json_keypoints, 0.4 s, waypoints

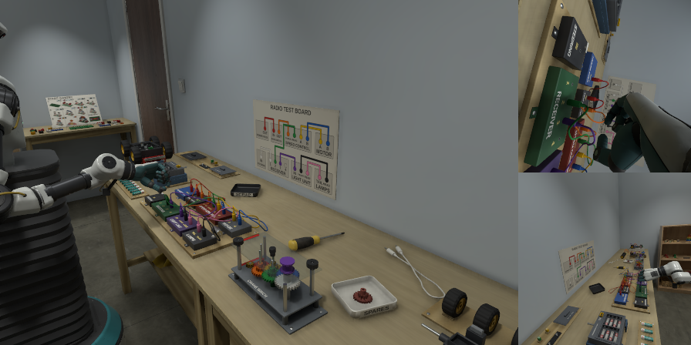R 460 -390 112, 64 -56 -54, 69 72 7, 8, tips 18 30 107, 18 63 108, 6 44 75, -10 40 66, -21 39 60. Base. Camera 74 -1526 533, 54 79 -31, 82 -57 -3
{"arm": {"points": [383.2, -323.6, 176.0, 449.9, -400.4, 110.8, 469.4, -380.0, 112.8], "thumb": [17.6, 30.1, 106.5], "index": [17.8, 63.3, 107.6], "middle": [6.1, 43.7, 75.0], "ring": [-9.8, 40.2, 65.8], "little": [-21.4, 38.8, 59.6]}, "base": [0.0, 0.0, 0.000]}

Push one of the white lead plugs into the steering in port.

{"arm": {"points": [449.2, -342.9, 259.4, 505.0, -414.5, 179.7, 526.7, -396.9, 184.1], "thumb": [17.6, 30.0, 106.5], "index": [17.7, 63.1, 107.7], "middle": [5.9, 43.7, 74.2], "ring": [-9.9, 40.1, 65.6], "little": [-21.2, 38.8, 59.7]}, "base": [0.1, 0.0, 0.000]}
